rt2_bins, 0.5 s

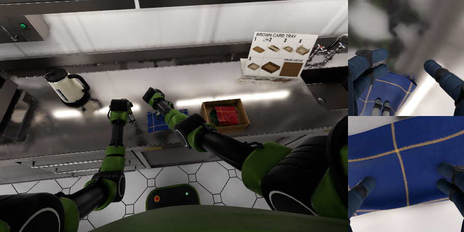R 580 -35 38, 0 0 -100, 18 98 0, 80, tips 0 -49 146, 12 48 147, -12 48 147. L 596 177 78, 1 -11 -99, 97 24 -2, 46, tips 0 32 145, 12 -31 147, -12 -31 147. Base. Camera 100 -9 928, 48 -7 -88, -15 -99 0

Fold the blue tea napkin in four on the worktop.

0 128 128 127 127 129 128 93 128 128 128 128 128 128 128 128 128 128 127 128 129 127 124 162 128 128 128 128 128 128 128 128 128 128 128 128
